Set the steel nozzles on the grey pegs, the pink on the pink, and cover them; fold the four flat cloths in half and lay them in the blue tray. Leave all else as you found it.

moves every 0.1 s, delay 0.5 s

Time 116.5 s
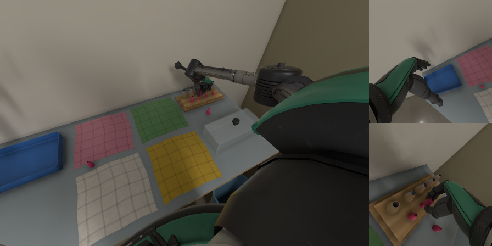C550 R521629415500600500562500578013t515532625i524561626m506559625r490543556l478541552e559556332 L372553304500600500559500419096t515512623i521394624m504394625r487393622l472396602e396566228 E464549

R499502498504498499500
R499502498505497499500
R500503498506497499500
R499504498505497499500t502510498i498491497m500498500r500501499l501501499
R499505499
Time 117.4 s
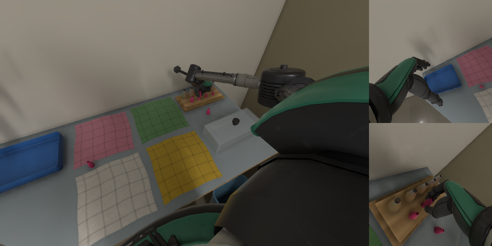C550 R520631414501600508559493581013t515532625i524561626m506559625r490543556l478541551e561556331 L372553304500600500559500419096t515512623i521394624m504394625r487393622l472396602e396566228 E464549

R500500500
R500500500
hold
hold
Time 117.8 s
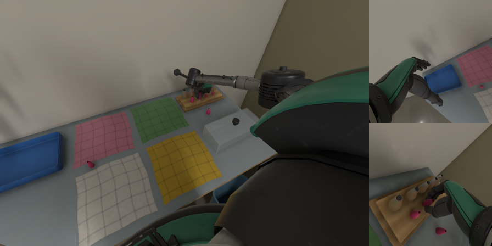C550 R520633414501600510557491581013t515532625i524560626m506558626r490543556l478542551e562557330 L372553304500600500559500419096t515512623i521394624m504394625r487393622l472396602e396566228 E464549

R500500500
R500501500
R500503500
R500504500
R501504500
R501503500501501500500
R501503500
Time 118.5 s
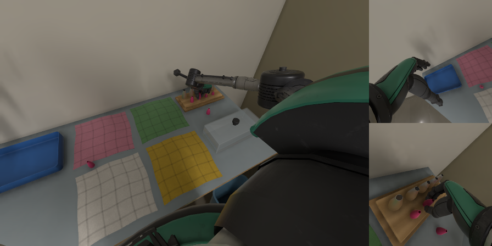C550 R520633414501600510557491581013t515532625i524560626m506558626r490543556l478542551e561558330 L372553304500600500559500419096t515512623i521394624m504394625r487393622l472396602e396566228 E464549

R500502500
hold
R500500500
hold
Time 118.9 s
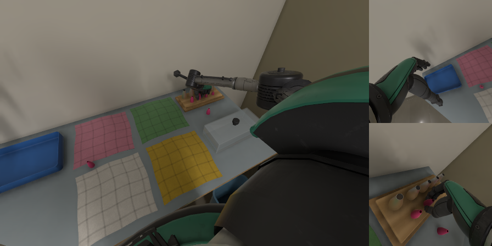C550 R520635414501600509557491581013t515532625i524560626m506558626r490543556l478542551e561558330 L372553304500600500559500419096t515512623i521394624m504394625r487393622l472396602e396566228 E464549

hold
Rt501505499i499496499m500499500
Rt500501500i500499500m500499500
Rt500499500i500501500m500501500
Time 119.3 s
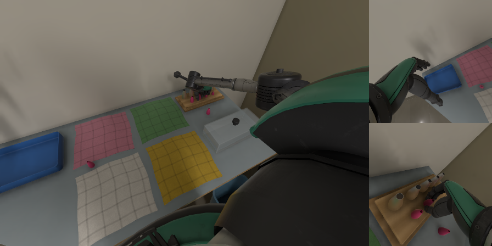C550 R520636414502599510558491581013t515532625i524560626m506558626r490543556l478542551e560559330 L372553304500600500559500419096t515512623i521394624m504394625r487393622l472396602e396566228 E464549

Rt500498500i500502500m500502500
Rt500498500i500502500m500503500
Rt500497500i500503500m500503500
Rt500492499i499507499m500508499r500498504l500498503
Ri499506499
Ri500503499m500505500r500498507l501498506
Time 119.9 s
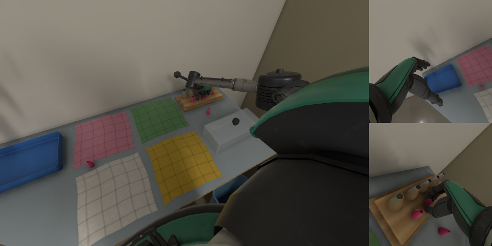C550 R520636414501599510558491581016t515530625i524562627m506560626r490543556l478542551e560559330 L372553304500600500559500419096t515512623i521394624m504394625r487393622l472396602e396566228 E464549

Rt500501500r500500504l500500504
Rt500503500r500500504l500500502
Rl500500502
Rr500500502
